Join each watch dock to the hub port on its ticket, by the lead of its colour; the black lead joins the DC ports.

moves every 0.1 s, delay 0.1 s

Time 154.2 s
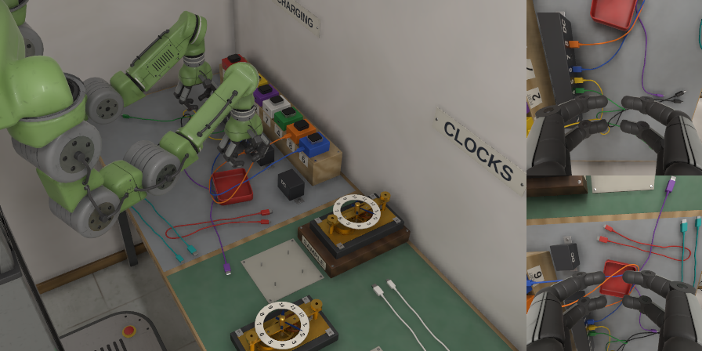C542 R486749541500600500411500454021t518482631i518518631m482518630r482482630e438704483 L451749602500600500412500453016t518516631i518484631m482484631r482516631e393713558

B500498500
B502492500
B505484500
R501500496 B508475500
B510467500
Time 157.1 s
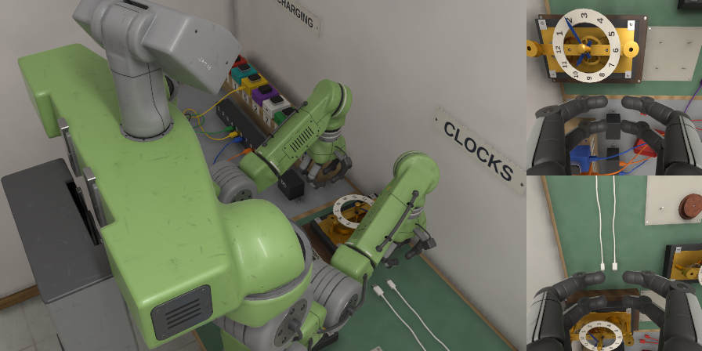C542 R571750459500600500412500453021t518482631i518518631m482518630r482482630e523705400 L536749520500600500412500453016t518516631i518484631m482484631r482516631e479713475

R502535496496500498500
R502545496495500497500
R500548496494500496500
R500545497494500496500
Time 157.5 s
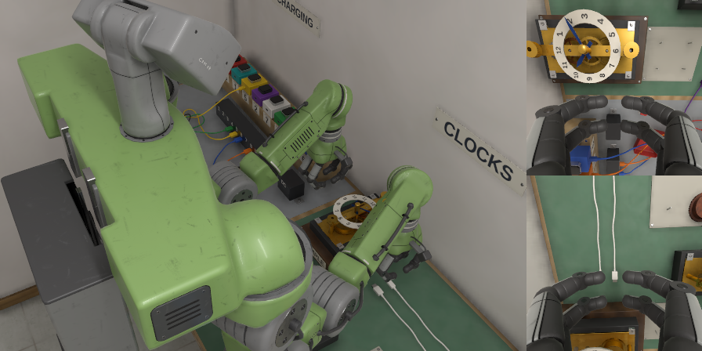C542 R572766457503600492412499453021t518482631i518518631m482518630r482482630e523711401 L537749520500600501412500453016t518516631i518484631m482484631r482516631e479713475

R499535498496500497500
R499523497497500497500
R500511497
R500503498
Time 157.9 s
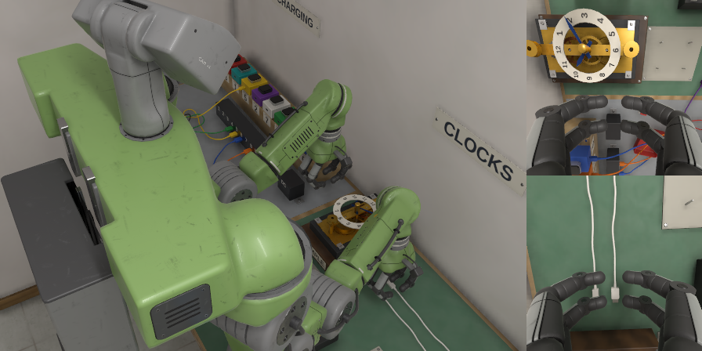C542 R572780456507599486412500453021t518482631i518518631m482518630r482482630e522715403 L536749520500600500412500453016t518516631i518484631m482484631r482516631e479713475

hold
hold
R499504499
R499508499
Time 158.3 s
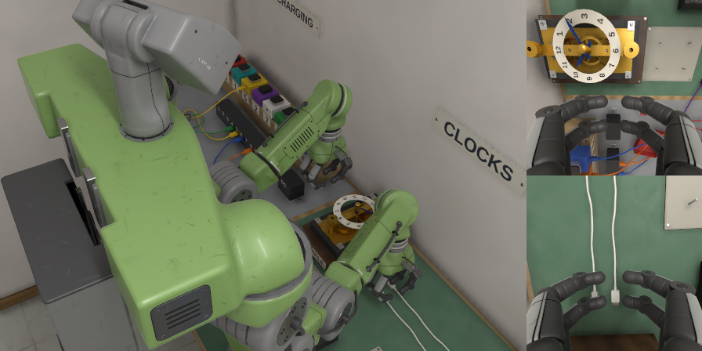C542 R573780456508599486412500453021t518482631i518518631m482518630r482482630e522715402 L537749520500600500412500453016t518516631i518484631m482484631r482516631e479713475

R499513499
R499517500501501500500
R499518500
R499516499
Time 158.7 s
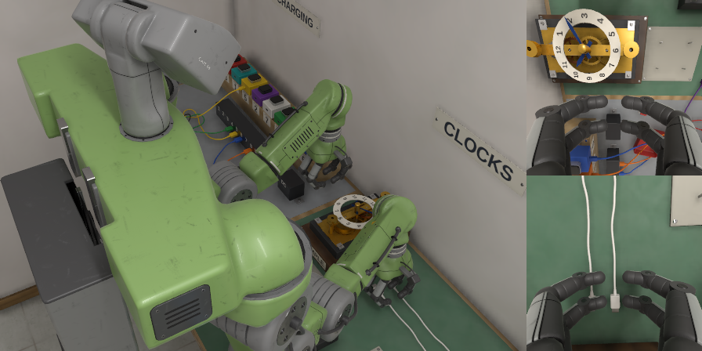C542 R572787457507599486411500454021t518482631i518518631m482518630r482482630e523717403 L536749520500600500412500453016t518516631i518484631m482484631r482516631e479713475

R499511499
R499506499
R500502499
R499501499
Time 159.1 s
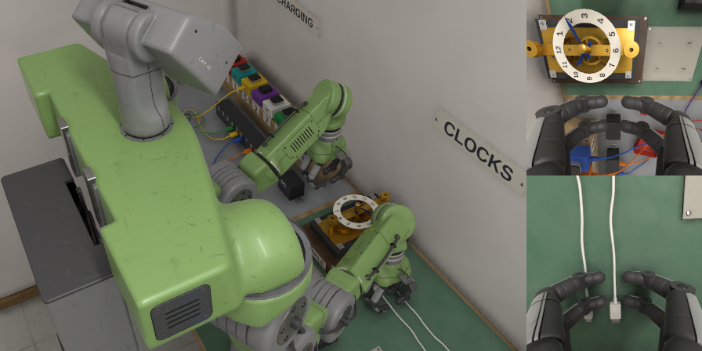C542 R572791457507599486411500454021t518482631i518518631m482518630r482482630e523718403 L537749520500600500412500453016t518516631i518484631m482484631r482516631e479713475

hold
hold
hold
Rt500506500i500495500m500495500r500505500
R499500498
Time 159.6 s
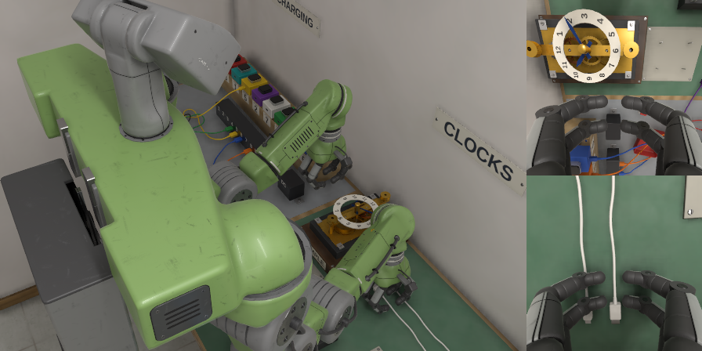C542 R572791457507599487411501454021t518482631i518518631m482518630r482482630e523718403 L536749520500600500412500453016t518516631i518484631m482484631r482516631e479713475

Rt500506500i500495500
Rt500504500i500495500m500495500r500505500
Ri500495500m500495500r500505500
Rt500503500i500495500
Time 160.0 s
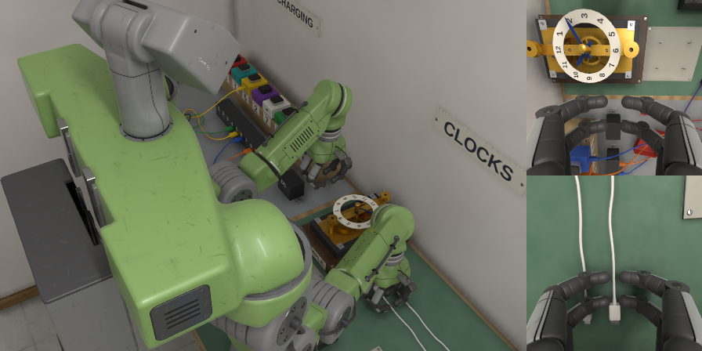C542 R572791456507599487411500454007t518489631i518512631m482512630r482487630e522718403 L536749520500600500412500453016t518516631i518484631m482484631r482516631e479713475

Rt500503500i500495500m500495501r500505501
Rt500504500i500495500m500496501r500505501
Rt500504500i500495500m500495500r500505500
Rt500504500i500495500m500500499r500499500
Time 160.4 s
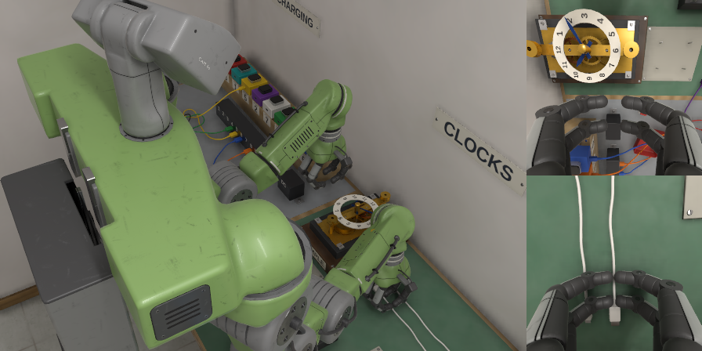C542 R572791457507599487411500454000t518493631i518507631m482508631r482492631e522718403 L536749520500600500412500453016t518516631i518484631m482484631r482516631e479713475

Rt500505499i500494499r500499499
Rt500505499i500494499m500501499
Rt500506498
R500500499t500507494i500488492m500491495r500509495
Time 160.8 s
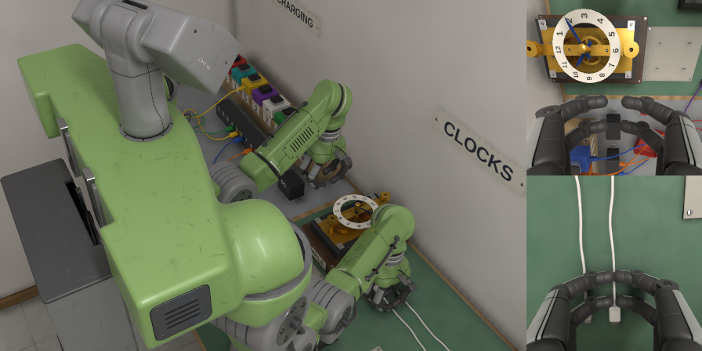C542 R572791457507599487411500454000t518494633i518506633m482509630r482491630e522718403 L537749520500600500412500453016t518516631i518484631m482484631r482516631e479713475

Rt500516487i500476480m500478485r500522485
Rt500522478i500467466m500469473r500531473
Rt500521481i500468470m500472476r500529476
Rt500520483i500469472m500472477r500528477
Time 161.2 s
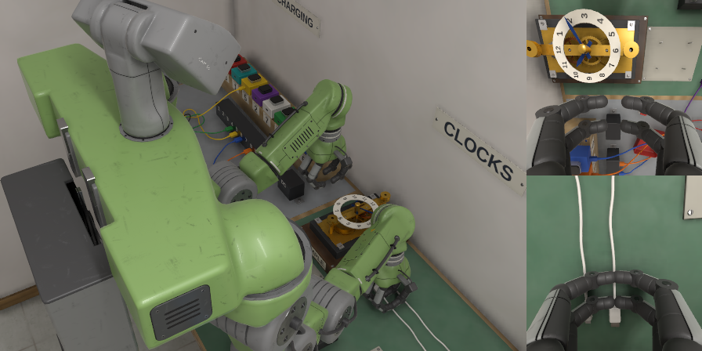C542 R572791457507599487411500454000t518496631i518505631m482507629r482493629e523718403 L536749520500600500412500453016t518516631i518484631m482484631r482516631e479713475

Rt500520483i500469472
Rt500520482i500469471m500471476r500528476
Rt500521482i500468470m500471475r500529475
Rt500521481i500468469m500470474r500530474
hold
Rt500522480i500467468m500469473r500530473
R499495498i500467467m500469472r500531472 L503499494
R500485498t500523479i500466466r500531471 L509500487499500500500
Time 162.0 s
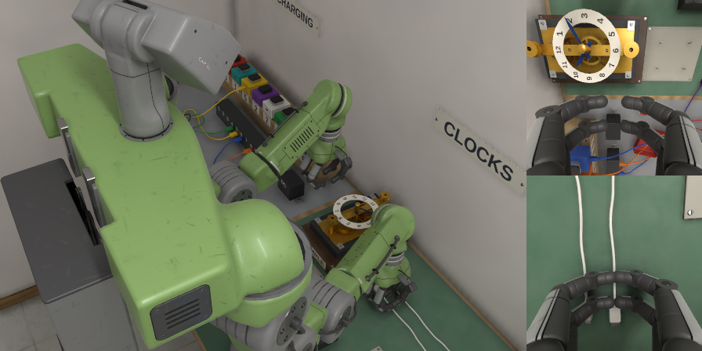C542 R572791456507599486411500454000t518496630i518505631m482507629r482493629e522718403 L537749519500600500412500453016t518516631i518484631m482484631r482516631e479713475

R502473494501500501500i500466465m500468470r500532470e501498500 L518501476498500499500e506496493
R506464484e502500497 L526502464498500498500e508493489
R510465469502500502500 L533503455497500498500
R516472454504499502500 L538503449497500498500
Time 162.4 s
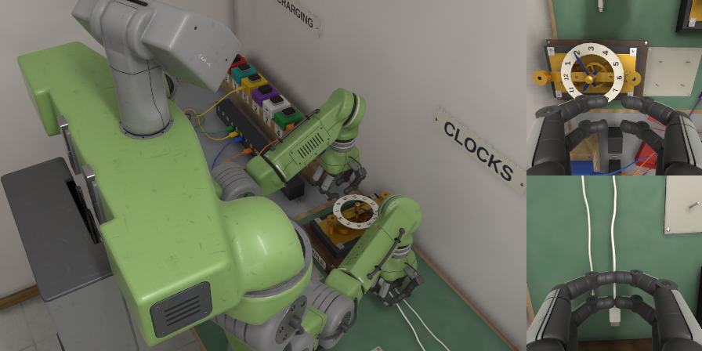C542 R574777450506599489411500454000t518496630i518505631m482507629r482493629e522718397 L548750505501600497412500453016t518516631i518484631m482484631r482516631e483711471

R520480444505499503500 L541503447497500498500
R521484441505500504500 L541503446496501497500
R520486444504500503500 L540506447495501497500
R517488450503500503500 L540509448496500497500
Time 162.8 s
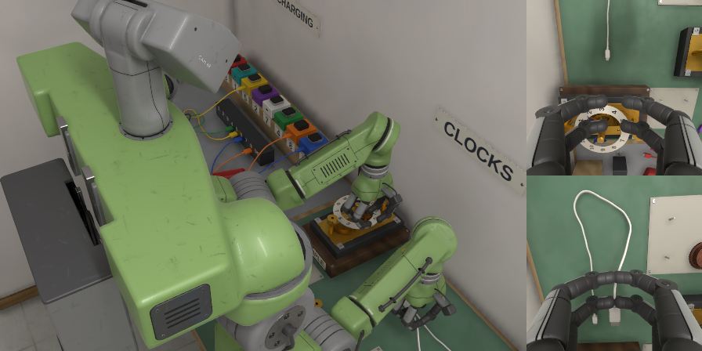C542 R583770427502600497412500453000t518496630i518505631m482507629r482493629e520719383 L565753482504600492411499454016t518516631i518484631m482484631r482516631e493713465

R513490460502500502500 L537518452496500497500
R509493472501500501500 L532531459496500497500
R505496484501500501500 L523542469
R502498493 L513547481
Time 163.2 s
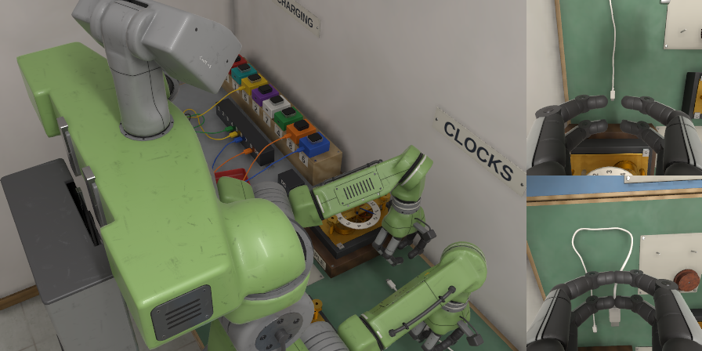C542 R587767414499600500412499453000t518496630i518505631m482507629r482493629e520718378 L579765464505599487411499454016t518516631i518484631m482484631r482516631e501715459

L506543491499500498500
L501532498
L499518501
L498508501
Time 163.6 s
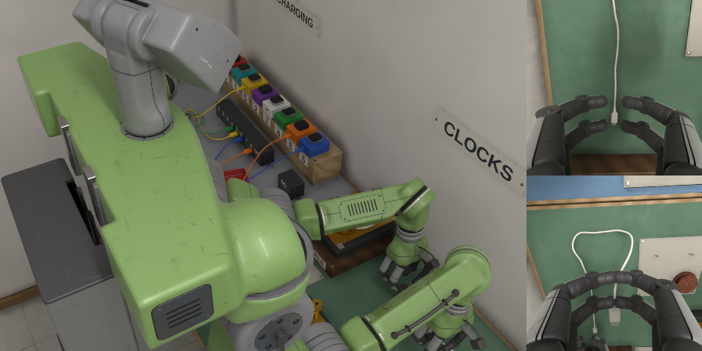C542 R587767413499600500412499453000t518496630i518505631m482507629r482493629e521718378 L581779462506599486411499454016t518516631i518484631m482484631r482516631e501717458

hold
R499499500
hold
hold
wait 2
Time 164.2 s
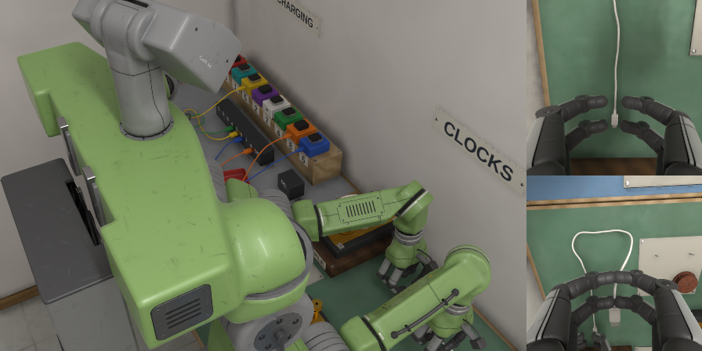C542 R587767414499600500412499453000t518496630i518505631m482507629r482493629e521718378 L581780462507599486411500454016t518516631i518484631m482484631r482516631e500718458

R498499501 L498500501
R498499502 L498500502
hold
hold
hold
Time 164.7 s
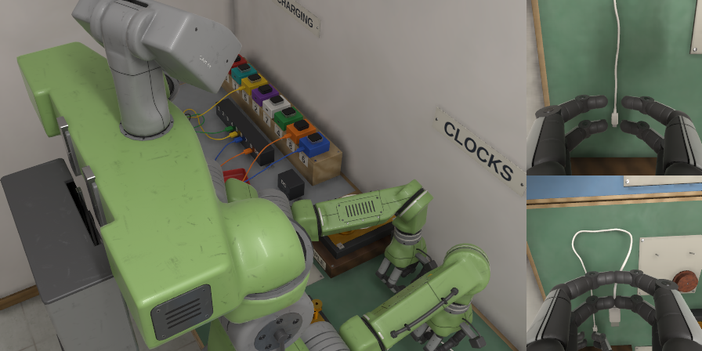C542 R587767414499600500412499453000t518496630i518505631m482507629r482493629e521718378 L581780462507599486411500454016t518516631i518484631m482484631r482516631e500718459

L498503499
L498507499
L498513499
L499516500
L498517500
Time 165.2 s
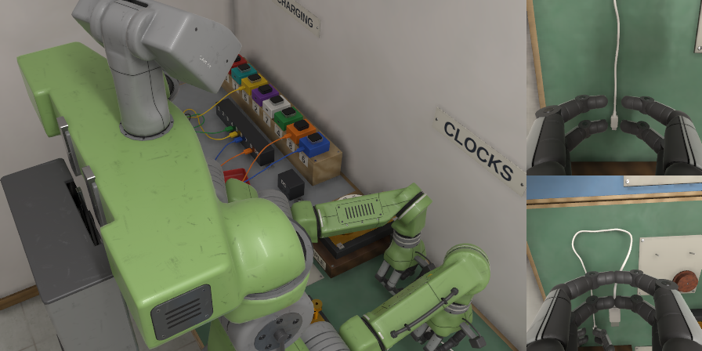C542 R587767414499600500412499453000t518496630i518505631m482507629r482493629e521718378 L581785462507599486411499454016t518516631i518484631m482484631r482516631e500718459

L499515500500500499500
L498511499
L498505499
L498502500
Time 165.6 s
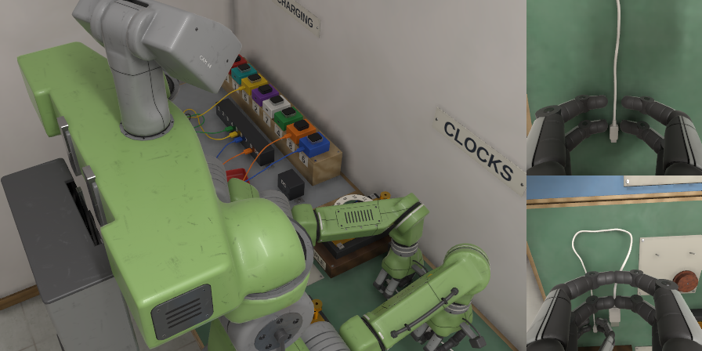C542 R587767414499600500412499453000t518496630i518505631m482507629r482493629e521718378 L581790462507599486411500454016t518516631i518484631m482484631r482516631e500719459

L499501500
hold
hold
Lt500497500i500503500m500503500r500497500
Lt500495500i500505500m500505500r500495500
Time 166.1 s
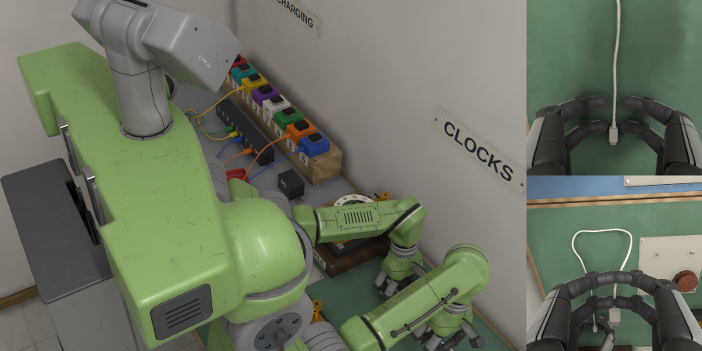C542 R587767414499600500412499453000t518496630i518505631m482507629r482493629e521718378 L581791462507599486411500454016t518516631i518484631m482484631r482516631e500719459

L499500499
Lt500496500i500505500m500505500r500495500
Lt500497500i500505500m500505500r500495500
Lt500497500i500505500m500505500r500495500
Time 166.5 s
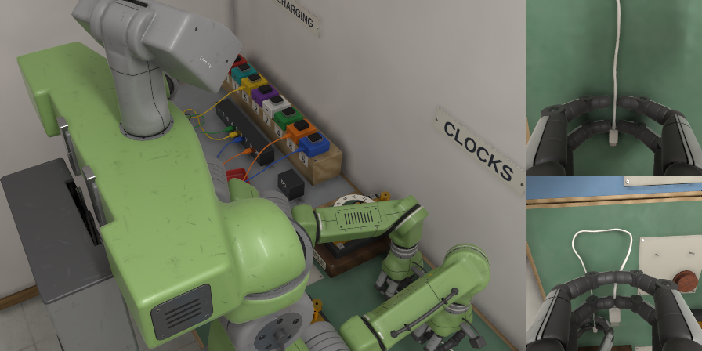C542 R587767414499600500412499453000t518496630i518505631m482507629r482493629e521718378 L581791461507599486411500454005t518511631i518489631m482489630r482511630e500719458

Lt500496500i500505500m500505500r500495500
Lt500496500i500505500m500499500r500501500
L499500500t500496500i500505500m500499500r500501500
Lt500495500i500506500
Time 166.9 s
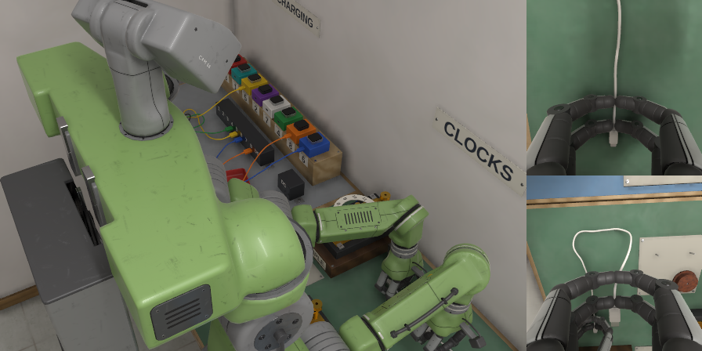C542 R587767414499600500412499453000t518496630i518505631m482507629r482493629e521718378 L581791461507599486411500454000t518507632i518494632m482491630r482509630e500719458

Lt500495499i500506499
Lt500494498
Lt500496496i500508495m500505498r500495498
L499498500t500495495i500509493m500506497r500494497
L499489500t500495496i500509494
L499477501500501500500
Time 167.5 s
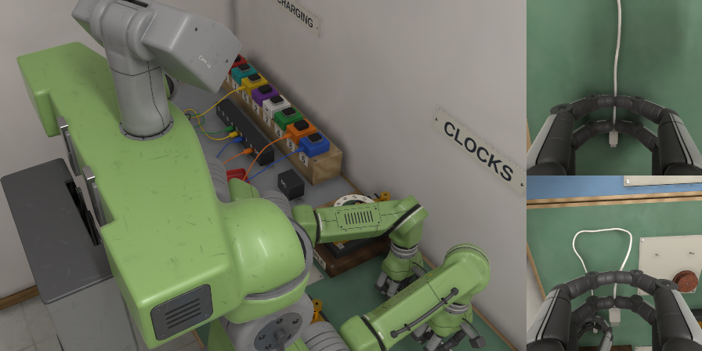C542 R587767414499600500412499453000t518496630i518505631m482507629r482493629e521718378 L581791461507599486411500454000t518506631i518495632m482492630r482508630e500719458

L498462501500503500500i500509494m500506497r500494497
R499498500 L498449502501505501500t500494496i500510494
R501492499500502500500 L497440504503509502500t500493495i500511493m500507496r500493496
R504485499500505500500 L497435506504513502500i500512493m500508496r500492496
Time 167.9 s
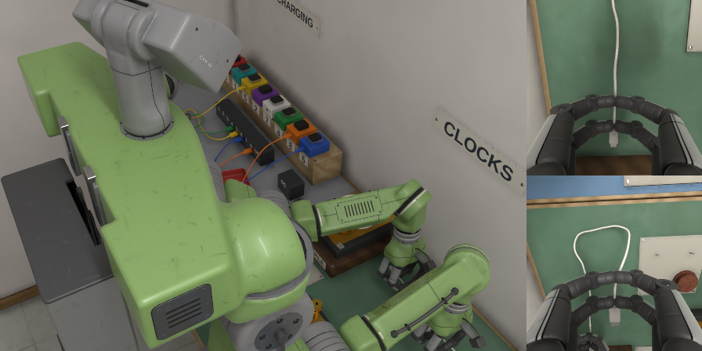C542 R587766414499600500411499454000t518496630i518505631m482507629r482493629e521718378 L580773462506599487409500459000t518506631i518495632m482493630r482508630e501716459

R508475500500508499500 L496434507504515502500t500492495i500513492m500509495r500491495
R510467501500511499500 L496433508504516502500
R511461500499514500500 L494433510505517502500t500491495i500514491m500510494r500490494
R512458500499515500500 L491435513505518502500t500491494i500515490m500511493r500489493
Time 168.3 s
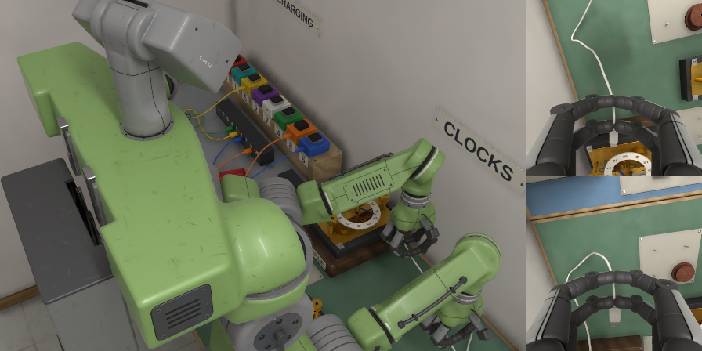C542 R591755414500600500406500466000t518496630i518505631m482507629r482493629e526711380 L579745466503600493402501480000t518505631i518495632m482493630r482508630e505704459

R513456501500515500500 L484441523505521502500t500490494m500512493r500488493
R513456502500516500500 L475449535504524501500t500490493i500516489m500513492r500487492
R510456505500519500500 L466464546503526501500i500517488
R505457511500522500500 L461478554502527501500t500489493i500518488m500514491r500486491
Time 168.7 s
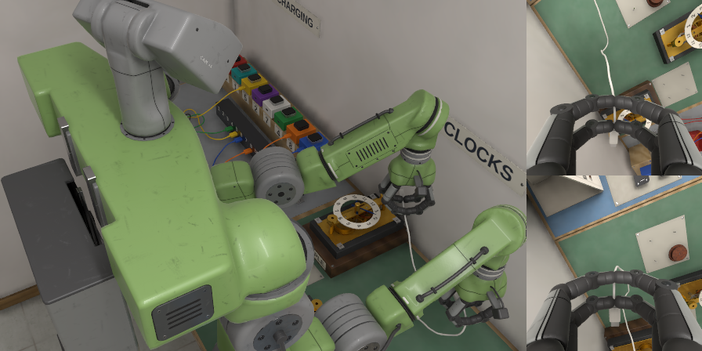C542 R598736414500600500401500490000t518496630i518505631m482507629r482493629e533698383 L572722477501600499401501512000t518505631i518495632m482493630r482508630e499686463

R499461520500527499500 L459489558501526501500t500489492i500519487m500515490r500485490
R493466527499530499500 L458494559500525501500t500488492i500519487
R486474532499532500500 L458497559500525501500t500488491i500520485m500516489r500484489
R481481536500532500500 L458497559501525501500t500487491m500517489r500483489
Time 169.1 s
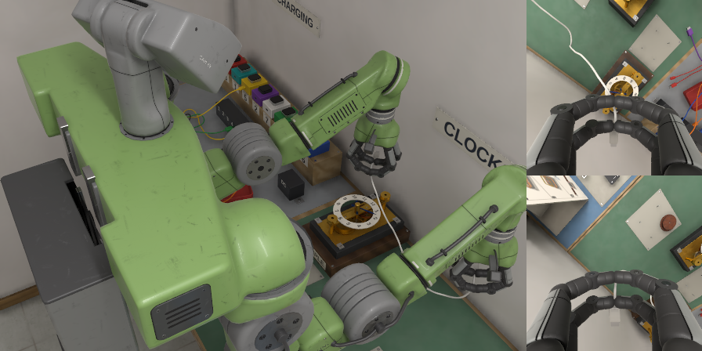C542 R597721424500600499405500531000t518496630i518505631m482507629r482493629e534685388 L555717502501600499412501548000t518505631i518495632m482493630r482508630e488681472

R477489539501532500500 L458497559501525501500t500487490i500521484m500517488r500482488e485495523
R475493541501532500500 L459497557501524501500t500486490i500522483m500518487r500482487e488498525
R476495538500530500500 L463496553501522500500m500519487r500481487e491497524
R480495534500526500500 L468497546501519500500t500485489i500523482m500520486r500480486e493497523
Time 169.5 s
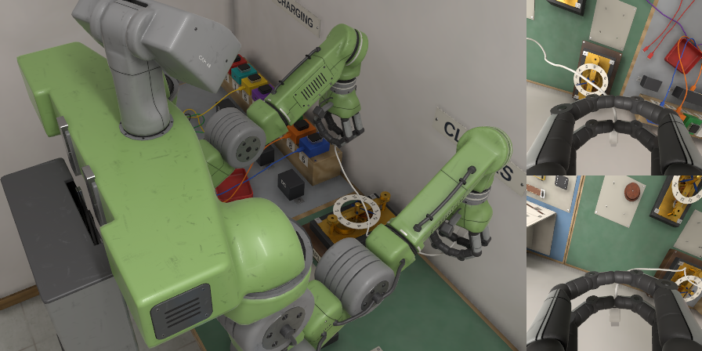C542 R587716441500600499430501571000t518496630i518505631m482507629r482493629e531681396 L538716527500600499435501576000t518505631i518495632m482493630r482507630e481679482

R485497525501520500500 L477498534500515501500i500524481m500520485r500480485e496498518
R490498516501513500500 L485498522501510501500t500485488m500521484r500479484e498498513
R495499506501507500500 L492497509501505500500t500484488i500525480e499498506
L497498500t500484487i500526479m500522483r500478483e500500502
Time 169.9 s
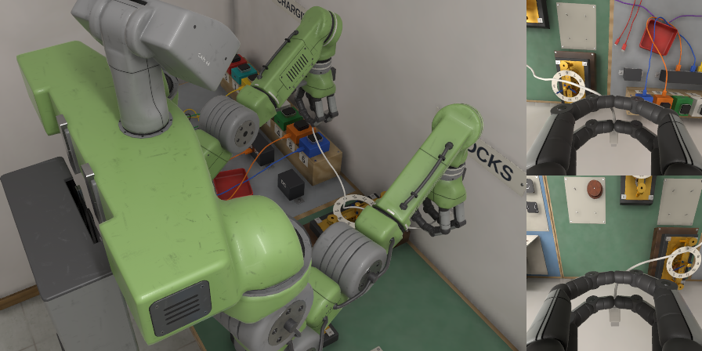C542 R582715452500600499450501587000t518496630i518505631m482507629r482493629e531680400 L529716541500600499451501587000t518505631i518495632m482493630r482507630e480678487

Lt501483487r500477483e501501501
Li500527478m500523482r500477482
Lt500483486i500527477m500524481r500476481
Lt500482485i500528476
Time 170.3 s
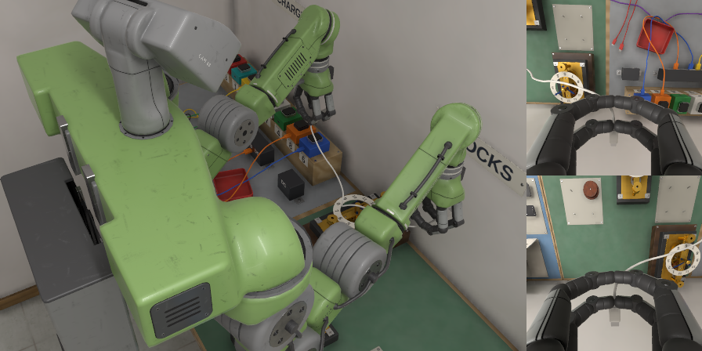C542 R582715451500600500451500587000t518496630i518505631m482507629r482493629e531681400 L529715541500600500451500587000t519505631i518495632m482493630r482507630e480678487

Lm500525480r500475480
R500499498 L500499498t500481485i500529475m500526479r500475479
Lt499481484i500529474m500526478r500474478
L500499497
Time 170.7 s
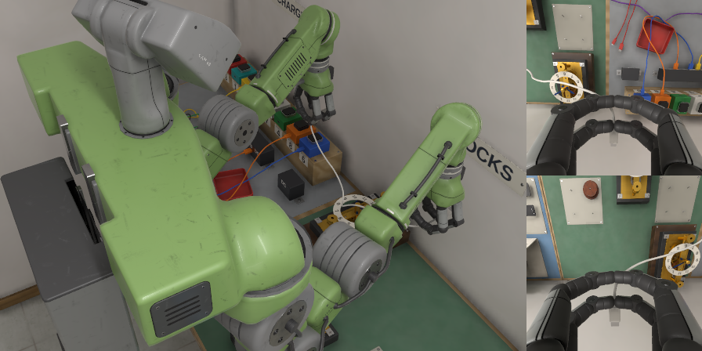C542 R582715451500600500451500587000t518496630i518505631m482507629r482493629e531681400 L529716541500600500451500587000t519504631i518495632m482493630r482507630e480678487

Lt500480483i500530472m500527477r500473477
Lm500528476r500472476
Lt501479482i500531471
Li500531470m500528475r500471475
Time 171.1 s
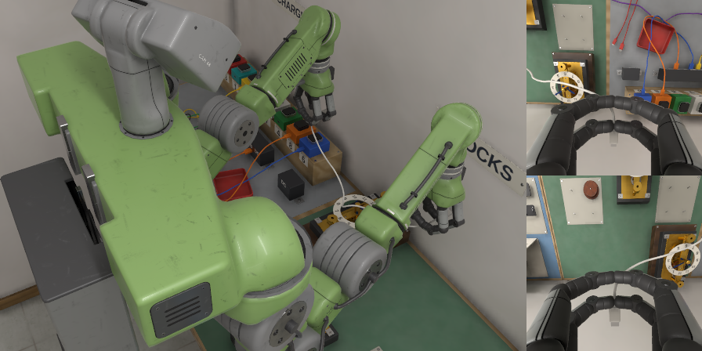C542 R582715451500600500451500587000t518496630i518505631m482507629r482493629e531681400 L529716541500600500451500587000t518504631i518495631m482493630r482507630e480678487

Li500532469m500529474r500471474
Lt500478481m500529473
Li500533468m500530473r500470473
Lt500478480i500533467m500530472r500470472
Li500534466m500531471r500469471
Lt499477479m500531470
Li500534465m500532470r500468470
